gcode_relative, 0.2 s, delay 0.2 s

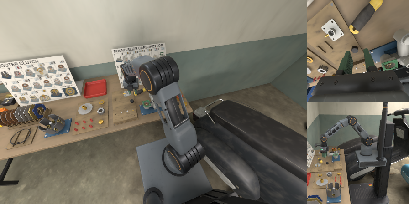R 539 136 91, -1 0 -100, -32 -95 0, 32. Base. Head -17 54. Camera 11 145 650, 57 -17 -80, -29 -96 0

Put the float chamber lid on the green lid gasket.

G91 G1 X23.8 Y14.7 Z-14.6 A0.1 B-0.1 C-3.9 S31.7
